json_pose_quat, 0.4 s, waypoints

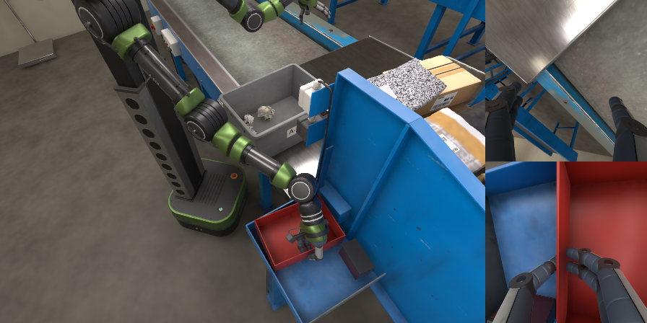R 708 -510 34, 1 -25 -97, -70 70 -18, 1, tips 0 -11 146, 12 8 146, -12 6 145. L 532 686 179, 33 34 -88, -94 6 -33, 126, tips 0 75 145, 12 -74 147, -12 -74 147. Camera 677 -814 888, -26 55 -79, 95 30 -10
{"right": {"position": [0.708, -0.510, 0.034], "rotation": [0.044, 0.373, -0.920, 0.116], "gripper": 0.001, "thumb": [0.000, -0.011, 0.146], "index": [0.012, 0.008, 0.146], "middle": [-0.012, 0.006, 0.145]}, "left": {"position": [0.532, 0.686, 0.179], "rotation": [0.247, -0.685, 0.686, 0.004], "gripper": 0.126, "thumb": [0.000, 0.075, 0.145], "index": [0.012, -0.074, 0.147], "middle": [-0.012, -0.074, 0.147]}}

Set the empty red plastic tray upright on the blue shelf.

{"right": {"rotation": [0.043, 0.373, -0.920, 0.114], "gripper": 0.020, "thumb": [0.000, -0.020, 0.145], "index": [0.012, 0.018, 0.146], "middle": [-0.012, 0.016, 0.145]}, "left": {"position": [0.531, 0.685, 0.179], "rotation": [0.248, -0.685, 0.686, 0.004]}}
